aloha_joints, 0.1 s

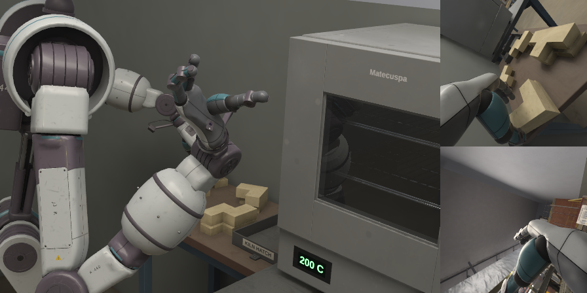R joints 3 16 30 140 -109 -70 129, 253 -580 1410, 22 -80 56, -90 6 43, 119, tips 21 -14 152, 30 130 154, 6 130 155. L joints 28 73 -40 110 80 -33 -57, 579 382 887, 40 13 -90, -32 95 -1, 78, tips 22 -9 153, 30 -107 155, 6 -107 154. Torso joints 554. Base. Camera -157 -1570 1642, 36 88 -31, 93 -37 3
[0.482, 1.275, -0.706, 1.921, 1.395, -0.570, -0.989, 0.66, 0.022, -0.009, 0.153, 0.030, -0.107, 0.155, 0.006, -0.107, 0.154, 0.054, 0.283, 0.520, 2.448, -1.901, -1.221, 2.258, 1.00, 0.021, -0.014, 0.152, 0.030, 0.130, 0.154, 0.006, 0.130, 0.155, 0.554, 0.000, 0.000, 0.000]

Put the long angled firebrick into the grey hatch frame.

[0.476, 1.283, -0.704, 1.917, 1.414, -0.564, -1.007, 0.66, 0.022, -0.008, 0.153, 0.030, -0.107, 0.155, 0.006, -0.107, 0.154, 0.054, 0.283, 0.520, 2.448, -1.900, -1.221, 2.258, 1.00, 0.021, -0.014, 0.152, 0.030, 0.130, 0.154, 0.006, 0.130, 0.155, 0.554, 0.000, 0.000, 0.000]
